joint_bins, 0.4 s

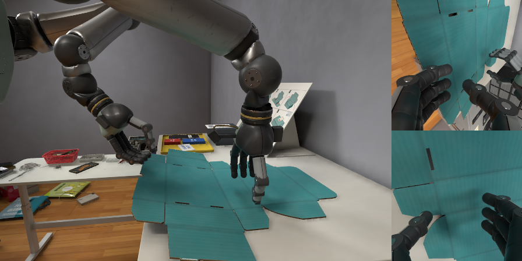R joints 95 1 -127 39 -60 37 50, 710 -82 49, 2 15 -99, 4 99 15, 74, tips 0 -46 145, 23 45 147, 0 45 147, -23 45 147. L joints 108 11 -120 134 -70 -48 16, 475 22 100, 67 -20 -71, 68 -21 70, 16, tips 0 18 145, 23 -16 147, 0 -16 146, -23 -16 146. Torso joints 736. Base. Camera 538 -509 269, 12 97 -22, 99 -12 -1

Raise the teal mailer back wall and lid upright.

113 199 182 160 163 133 118 158 128 128 128 128 128 128 128 128 128 128 128 128 110 128 125 90 147 100 97 6 128 118 125 128 134 127 128 134 127 128 134 127 129 128 128 128
